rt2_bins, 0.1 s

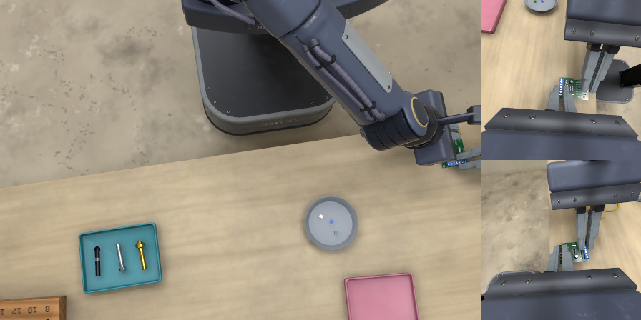R 472 202 27, 1 71 -70, 100 -2 0, 5. L 524 220 22, 0 -56 -83, -100 1 0, 7. Camera 592 -191 777, -17 3 -99, 15 99 1

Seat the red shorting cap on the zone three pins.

0 127 128 127 128 127 128 245 128 128 128 128 128 128 255
